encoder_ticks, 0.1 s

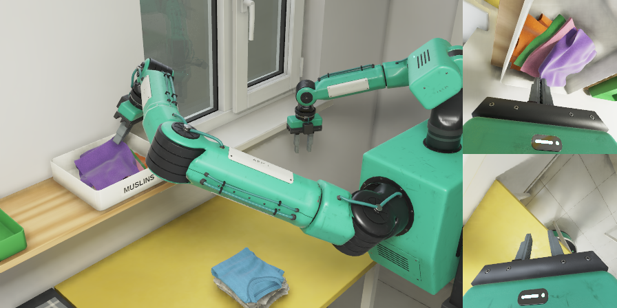R joints 100 39 -113 84 100 -74 -108, 672 -262 951, 0 0 -100, -49 -87 0, 34. L joints 124 44 -117 81 83 -84 -122, 734 409 1203, 37 36 -85, -44 88 18, 2. Torso joints 650. Base. Camera -458 1077 1907, 65 -58 -49, -67 -75 0
3189,2492,758,3006,3185,1206,814,34,3454,2544,713,2970,2992,1097,655,2,650,0,0,2048

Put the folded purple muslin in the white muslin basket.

3189,2492,758,3006,3185,1206,814,34,3446,2534,713,2965,2992,1098,657,0,650,0,0,2048
